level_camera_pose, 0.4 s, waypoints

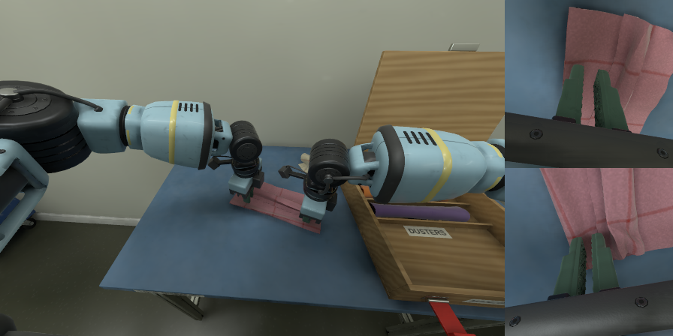R 154 414 260, 5 100 8, 40 -9 91, 8. L -12 410 325, 3 100 7, 40 -8 92, 12. Base. Head 5 42. Camera 449, 0 67 74, 100 0 0
R538603315505600508540491591008 L497602331503600507540492592012 B500500500 E500500

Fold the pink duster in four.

R538605315505600507540491591009 L497605331
